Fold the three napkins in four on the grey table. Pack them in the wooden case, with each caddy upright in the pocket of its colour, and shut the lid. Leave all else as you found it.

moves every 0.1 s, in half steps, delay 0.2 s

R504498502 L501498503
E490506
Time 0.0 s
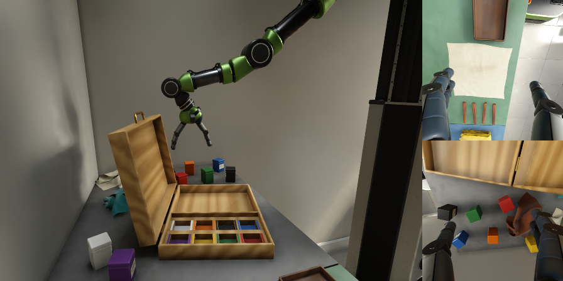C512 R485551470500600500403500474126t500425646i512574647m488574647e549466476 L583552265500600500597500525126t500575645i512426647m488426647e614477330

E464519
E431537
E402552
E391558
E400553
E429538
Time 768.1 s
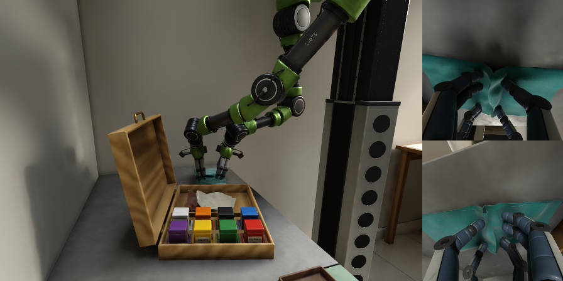C512 R513594496470595487512491401026t500479644i512522646m488522646e604517528 L494594494514599496491506599027t500521644i512478646m488477646e554498441

R504500499t500505499i500494499 Lt500494499i500506499m500506499
R504500499496498499500t500499502i500500501m500500501 L504500499497502499500t500501502i500500501m500500501
R503502501496498499500t500497503i500501502m500502502 L504502499497502499500t500504503
R502502499t500498502m500501502 L502504499t500502502i500499501m500499501
Ri500500501 L503506497498500501500i500500501m500500501
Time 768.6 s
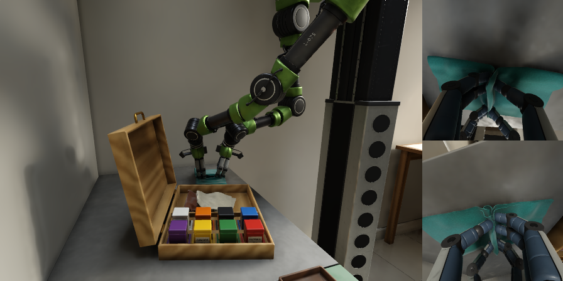C512 R513594496471594483513487402002t500492641i512511643m488510643e605517528 L494595494515599493491509599002t500508641i512489643m488488644e553497442

R502504499t500502500i500498501m500497500 L503508497t500499500i500501501m500502500
Rt500503499i500498500 L503506497t500498500i500502501m500503500
Rm500497499 L503504497i500503500m500504499
Rt500504499i500497500m500497499 Lt500496499i500504500m500505499
Rt500506498i500495499m500496498 Lt500493497i500506499m500507498
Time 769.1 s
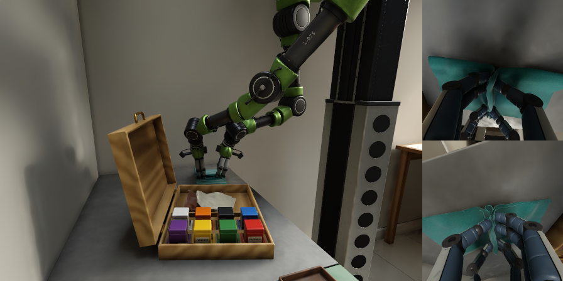C512 R514594496471594482514485402003t500491643i512510644m488510645e605517528 L494595494514599491492510599002t500508642i512490644m488488645e552496443

Rt500508497i500493498m500494498 Lt500492496i500507498
Rt500508496i500492497m500493497 L504502499t500492496i500507498m500507497
Rt500508496
Ri500491497m500493497 Lt500492497
Lm500506498
L504504499
Li500507498m500507498
Lt500492496
hold
Lt500491496i500508498m500507497
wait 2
R503492501503500501500 L504490499501498497500
R503478501504498501500 L504476499503496497500
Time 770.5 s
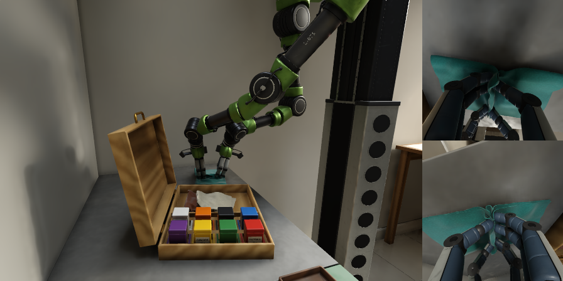C512 R513594496471594481514485402000t500494642i512509644m488509644e605517528 L494595494514599491492510599000t500506642i512492644m488491645e553497443

R504456499509496501500 L504452499508494497500
R506436498513494500500t500504499i500496499m500496499 L507430495509490497500t500493497i500506498m500506498
R511424494515486499500t500500501i500499500m500499500 L513418489511484496500t500495498i500505498m500505498
R516420492513480500500 L518418479511478496500t500493497i500506498m500506498
R521424488511476500500t500501500i500498500 L525422470511474496500t500492496i500507497m500507497
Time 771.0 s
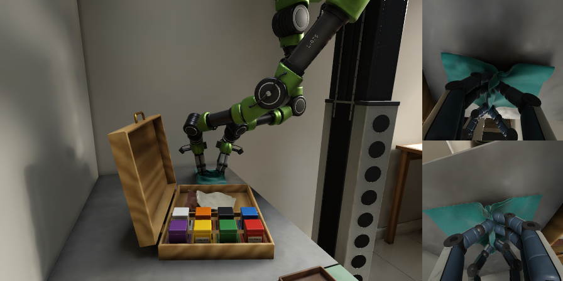C512 R513589496471594484515488402000t500494642i512509645m488508644e606517529 L494589494516599494489508599000t500506642i512492645m488491645e557501440

R524428485510474499500 L531428461511472496500t500491496i500508497m500508497
R527432480510472499500t500503499i500497500m500498500 L534432454511472496500
R528436477510472499500t500502499i500498499 L537438449509472497500
R530444477510470499500 L541442447509470497500
R531450474510468499500t500502499i500498499 L541450447509468497500t500491496
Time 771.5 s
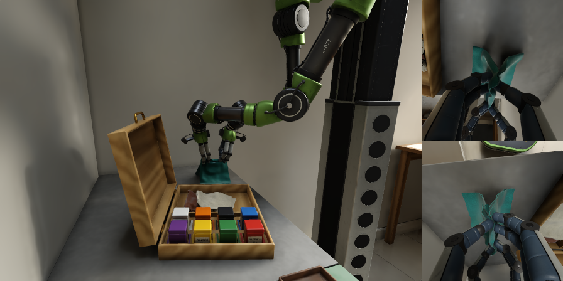C512 R518573493474596488532496405000t500493643i512508645m488508645e608516532 L499573488518598506472500596000t500506642i512492645m488492645e569509430

R530456472511466500500 L543454448509466497500
R528460471509466501500 L543460448509466497500
R530464470509466501500 L544464446508466499500i500509497
R529470468509468501500 L544470446508468499500
R526476472508472499500 L540476452506472500500i500507497m500507497
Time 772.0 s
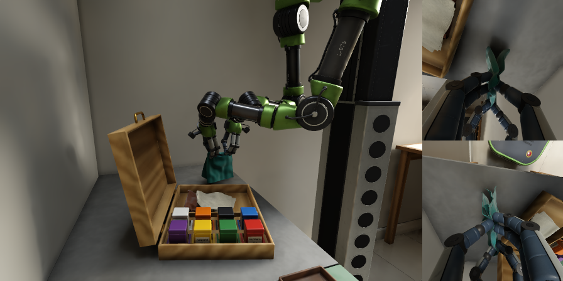C512 R523565489477597489550502413000t500493643i512508645m488508645e610515536 L506565479518597515453495588000t500506642i512492645m488492645e583515421

R519482476506478500500 L533484461506478498500t500496499i500504499m500503499
R514490485 L521490476504486499500t500498500i500502499m500502500
hold
R503498497500496500500 Li500503499
L504498499t500497499
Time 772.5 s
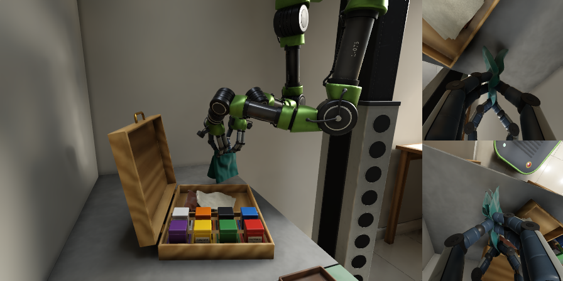C512 R527560484479597490564506424000t500493643i512508645m488508645e609515538 L512560470515596523438491578000t500506643i512492646m488491645e596517415

Lm500503499
hold
hold
hold
hold
